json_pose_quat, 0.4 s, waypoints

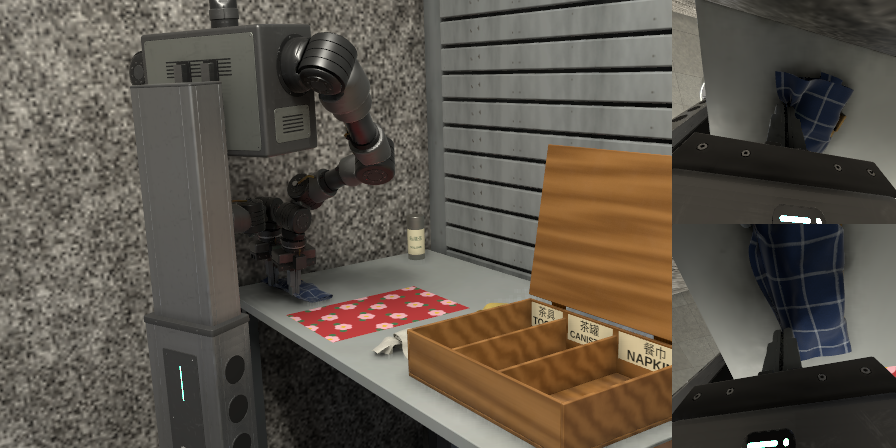R 321 79 29, 6 13 -99, 90 -43 0, 2. L 375 199 27, 0 0 -100, 90 -43 0, 2. Base. Camera -1255 -1230 639, 79 58 -21, 58 -81 -6
{"right": {"position": [0.321, 0.079, 0.029], "rotation": [0.037, -0.843, -0.533, -0.059], "gripper": 0.002}, "left": {"position": [0.375, 0.199, 0.027], "rotation": [0.000, -0.844, -0.536, -0.003], "gripper": 0.002}, "base": [0.000, 0.000, 0.000]}

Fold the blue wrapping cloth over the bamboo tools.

{"right": {"position": [0.341, 0.069, 0.069], "rotation": [0.038, -0.843, -0.534, -0.061], "gripper": 0.000}, "left": {"position": [0.395, 0.189, 0.067], "rotation": [0.001, -0.846, -0.534, -0.002], "gripper": 0.000}, "base": [0.000, 0.000, 0.001]}
